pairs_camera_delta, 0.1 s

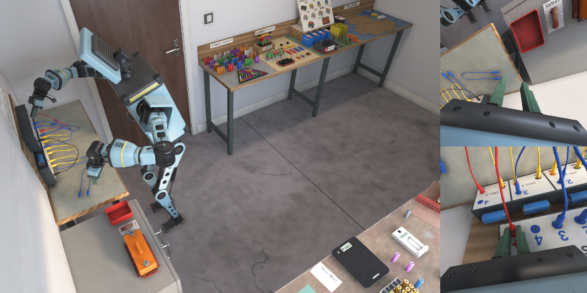R -1154 -198 1992, -48 81 35, 52 58 -63, 12. L -611 163 1605, -24 69 68, -11 68 -73, 30. Base. Camera 1432, -2 -73 -68

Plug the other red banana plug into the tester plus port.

R: position x=-1 y=+2 z=+0 rotation rx=-0.4 ry=-0.3 rz=+0.2 grip=-12 | L: position x=+0 y=+0 z=+0
